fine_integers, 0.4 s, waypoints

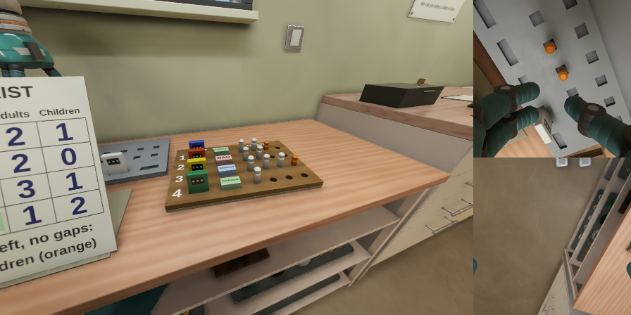R 318 -192 1294, 0 0 -100, 0 100 0, 126, tips 0 -75 146, 12 74 147, -12 74 147. L 125 666 968, 0 0 -100, 82 57 0, 21, tips 0 19 146, 12 -19 147, -12 -19 147. Base. Head 46 30. Camera 171 65 1061, 60 62 -51, 72 -70 0
31774,-19210,129393,5,31404,-4,12610,0,-7489,14559,1152,7363,14674,-1152,7363,14674,12477,66562,96763,14519,27795,-25,2088,0,1929,14551,1151,-1860,14691,-1152,-1879,14681,0,0,0,8004,5323

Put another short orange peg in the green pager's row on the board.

31823,-19188,129389,6,31408,-16,12610,0,-7487,14560,1151,7360,14675,-1152,7360,14675,10670,68993,85248,14793,27774,88,2143,0,1957,14560,1152,-1898,14632,-1151,-1911,14712,-13,-1,1,7997,5322
